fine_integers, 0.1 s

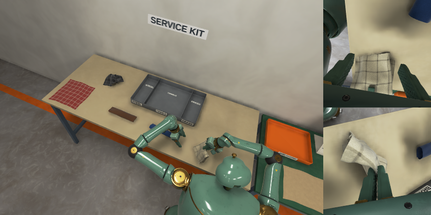R 427 139 115, -1 43 -90, 4 90 43, 4. L 418 308 116, 0 -52 -85, 100 -2 2, 80. Base. Camera -253 277 1287, 59 18 -78, 37 -93 7
42659,13908,11541,-613,-30460,-6916,446,41798,30755,11632,19353,18794,-5274,7987,0,0,0

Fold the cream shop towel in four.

42708,12406,10386,-620,-30452,-6891,662,41799,30755,11619,19353,18794,-5272,7987,0,-8,0
